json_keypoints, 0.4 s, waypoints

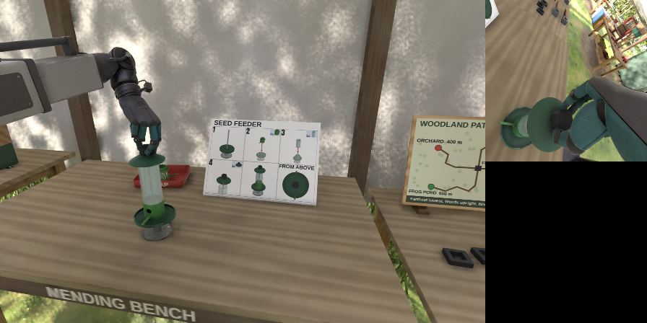R 486 -368 271, -1 17 -99, -74 -66 -10, 27, tips 15 23 122, 24 66 122, 6 65 122, -8 28 64, -17 31 57. Base. Camera -261 -473 507, 91 -20 -36, -21 -98 -1
{"arm": {"points": [487.7, -388.3, 389.6, 503.5, -352.5, 273.7, 468.4, -384.0, 268.9], "thumb": [14.7, 23.4, 121.7], "index": [24.3, 66.3, 122.3], "middle": [6.4, 65.3, 121.8], "ring": [-7.5, 28.4, 64.3], "little": [-17.0, 31.0, 56.8]}, "base": [0.0, 0.0, 0.000]}

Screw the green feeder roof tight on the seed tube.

{"arm": {"points": [495.6, -388.4, 389.6, 499.0, -347.9, 273.9, 474.9, -392.0, 268.8], "thumb": [15.0, 21.2, 121.4], "index": [24.0, 69.2, 122.5], "middle": [6.4, 68.1, 121.9], "ring": [-7.3, 28.4, 64.1], "little": [-16.6, 31.1, 57.4]}}
